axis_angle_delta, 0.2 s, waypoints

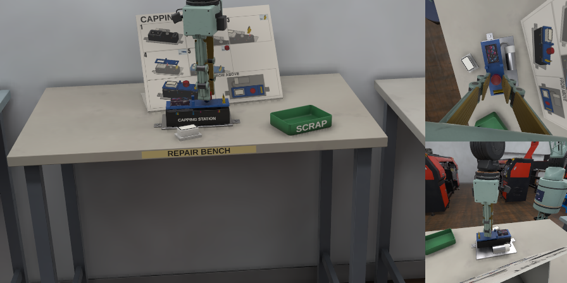R 778 503 103, 0 0 -100, 30 95 0, 37. Camera 725 -1383 702, 3 93 -37, 100 -5 -4

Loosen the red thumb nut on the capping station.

position: 0.0 0.0 0.0; rotation: 0.00 0.00 -1.00 20.0
